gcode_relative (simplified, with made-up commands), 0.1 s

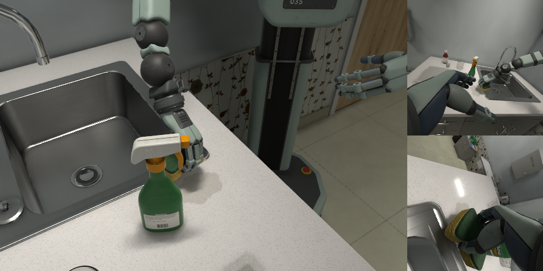R 574 -318 218, 17 -15 -97, 66 75 0, 41, tips 13 7 104, 18 62 106, 3 60 105, -11 61 102. L 553 -4 436, -62 -65 -44, -74 67 4, 80, tips 13 7 104, 18 -86 105, 4 -86 105, -10 -87 102. Camera 1139 -255 788, -75 -3 -66, -4 100 0

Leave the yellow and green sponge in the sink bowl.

T1 G91 G1 X-5.5 Y-8.6 Z1.9 A0.0 B0.0 C-3.2 S25.6
T2 G91 G1 X0.0 Y0.0 Z0.0 A0.0 B0.0 C0.0 S79.9
